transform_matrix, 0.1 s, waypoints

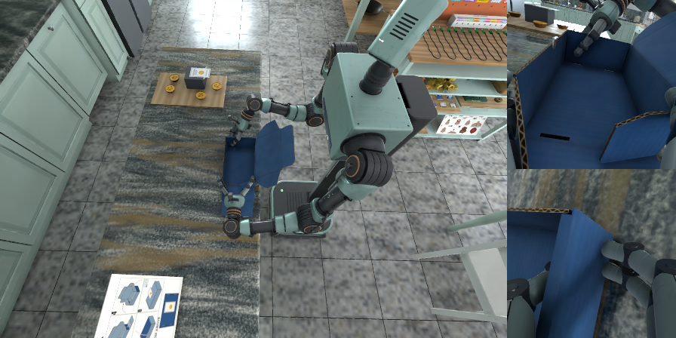R 504 -116 912, 45 50 -74, 26 -87 -42, 16, tips 0 -16 143, 12 17 145, -12 17 145. L 471 107 946, 0 -100 -7, -99 -1 14, 126, tips 0 80 143, 12 -80 144, -12 -78 146. Base. Camera 411 539 1910, -2 -45 -89, -100 -2 3
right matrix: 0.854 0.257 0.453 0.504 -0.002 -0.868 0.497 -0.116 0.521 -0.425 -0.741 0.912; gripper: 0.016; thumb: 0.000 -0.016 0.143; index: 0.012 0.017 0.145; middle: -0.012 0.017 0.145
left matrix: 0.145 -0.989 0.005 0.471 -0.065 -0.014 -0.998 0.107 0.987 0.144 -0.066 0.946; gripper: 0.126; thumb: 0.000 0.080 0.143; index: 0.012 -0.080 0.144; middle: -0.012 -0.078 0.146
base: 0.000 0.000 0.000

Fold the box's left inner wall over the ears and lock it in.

right matrix: 0.858 0.240 0.454 0.505 0.003 -0.887 0.462 -0.114 0.514 -0.395 -0.762 0.913; gripper: 0.001; thumb: 0.000 0.003 0.133; index: 0.012 0.000 0.139; middle: -0.012 0.000 0.139
left matrix: 0.104 -0.995 0.007 0.469 -0.068 -0.014 -0.998 0.107 0.992 0.104 -0.069 0.937; thumb: 0.000 0.076 0.145; middle: -0.012 -0.074 0.148
